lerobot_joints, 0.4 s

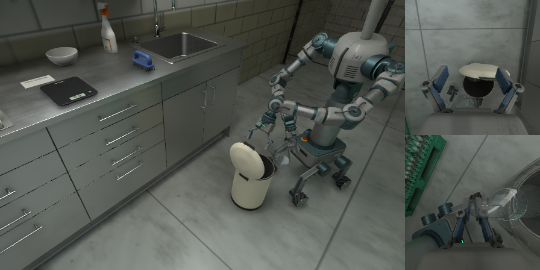R joints 42 21 -77 94 -124 49 1, 350 95 501, -7 62 -79, 85 -38 -37, 9. L joints 78 16 -70 64 45 -82 -114, 705 131 687, 34 12 -93, 37 -93 1, 96. Torso joints 196. Base. Camera 1329 808 1441, -33 -70 -63, -92 39 5
{"right_j1.pos": 42.4, "right_j2.pos": 20.6, "right_j3.pos": -76.8, "right_j4.pos": 93.7, "right_j5.pos": -124.2, "right_j6.pos": 49.5, "right_j7.pos": 1.3, "right_grip.pos": 10, "left_j1.pos": 78.5, "left_j2.pos": 16.4, "left_j3.pos": -69.8, "left_j4.pos": 64.3, "left_j5.pos": 44.9, "left_j6.pos": -81.9, "left_j7.pos": -113.7, "left_grip.pos": 100, "t1.pos": 196.5, "forward.pos": 0.0, "left.pos": 0.0, "turn_left.pos": 0.0}

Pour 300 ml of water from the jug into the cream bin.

{"right_j1.pos": 47.4, "right_j2.pos": 25.1, "right_j3.pos": -73.8, "right_j4.pos": 103.0, "right_j5.pos": -123.3, "right_j6.pos": 56.5, "right_j7.pos": 5.4, "right_grip.pos": 0, "left_j1.pos": 78.5, "left_j2.pos": 16.5, "left_j3.pos": -69.8, "left_j4.pos": 64.4, "left_j5.pos": 44.9, "left_j6.pos": -81.9, "left_j7.pos": -113.7, "left_grip.pos": 100, "t1.pos": 196.7, "forward.pos": 0.0, "left.pos": 0.0, "turn_left.pos": 0.0}
